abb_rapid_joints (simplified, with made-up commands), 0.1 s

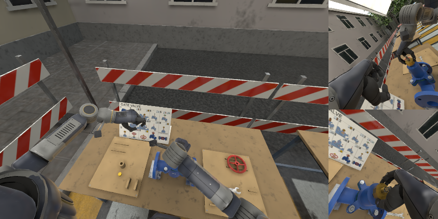R joints 7 24 -64 98 -14 -96 69, 429 0 1017, 0 0 -100, 97 -24 0, 42, tips 16 18 124, 24 74 125, 6 75 125, -10 41 57, -22 41 51. L joints 75 60 -88 87 120 -60 -74, 479 202 1122, 17 -42 -89, -33 83 -45, 13, tips 18 -27 107, 17 -67 107, 6 -43 74, -10 -40 66, -22 -39 59. Torso joints 775. Base. Camera 114 15 1639, 70 12 -70, 17 -99 0
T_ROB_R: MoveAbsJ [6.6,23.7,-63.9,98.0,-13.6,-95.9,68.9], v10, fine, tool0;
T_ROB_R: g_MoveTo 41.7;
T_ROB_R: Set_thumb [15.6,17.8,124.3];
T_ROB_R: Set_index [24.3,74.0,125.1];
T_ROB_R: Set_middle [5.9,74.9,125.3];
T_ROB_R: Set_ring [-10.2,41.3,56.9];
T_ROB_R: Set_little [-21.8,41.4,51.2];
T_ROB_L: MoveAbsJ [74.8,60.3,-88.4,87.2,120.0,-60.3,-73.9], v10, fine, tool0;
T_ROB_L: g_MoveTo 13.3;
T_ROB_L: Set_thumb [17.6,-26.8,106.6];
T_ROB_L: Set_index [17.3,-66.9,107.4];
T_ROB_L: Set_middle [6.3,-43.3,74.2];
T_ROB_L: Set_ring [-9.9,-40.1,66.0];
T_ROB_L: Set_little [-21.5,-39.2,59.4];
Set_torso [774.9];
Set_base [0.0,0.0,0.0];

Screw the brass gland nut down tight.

T_ROB_R: MoveAbsJ [-6.2,28.7,-56.1,90.3,-14.4,-108.3,87.6], v600, fine, tool0;
T_ROB_R: g_MoveTo 26.9;
T_ROB_R: Set_thumb [17.1,38.2,119.7];
T_ROB_R: Set_index [22.2,63.7,123.0];
T_ROB_R: Set_middle [6.4,62.7,122.0];
T_ROB_R: Set_ring [-10.5,41.5,56.9];
T_ROB_R: Set_little [-21.4,41.5,50.8];
T_ROB_L: MoveAbsJ [74.9,60.3,-88.4,87.3,119.9,-60.2,-73.9], v10, fine, tool0;
T_ROB_L: g_MoveTo 13.4;
T_ROB_L: Set_thumb [17.6,-26.6,106.7];
T_ROB_L: Set_index [17.1,-66.7,107.3];
T_ROB_L: Set_middle [6.2,-43.3,74.3];
T_ROB_L: Set_ring [-9.9,-40.2,65.5];
T_ROB_L: Set_little [-21.5,-38.7,59.0];
Set_base [0.1,0.1,0.0];
